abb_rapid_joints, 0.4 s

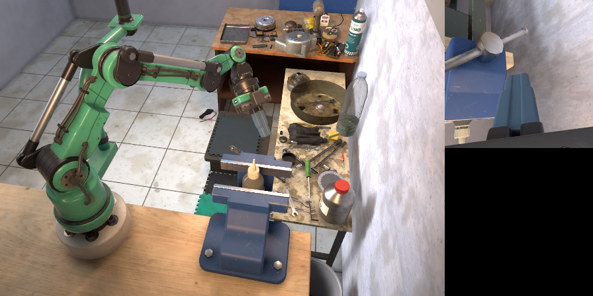R joints -55 48 122 -45 100 97, 324 246 109, 48 -54 -69, 72 69 -4, 0. Camera 367 -325 654, -17 67 -72, 98 20 -4
MoveAbsJ [-55.1,47.6,121.8,-45.2,99.7,96.6], vmax, fine, tool0;
g_MoveTo 0.0;

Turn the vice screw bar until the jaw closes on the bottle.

MoveAbsJ [-55.1,54.7,125.2,-50.1,103.6,139.9], vmax, fine, tool0;
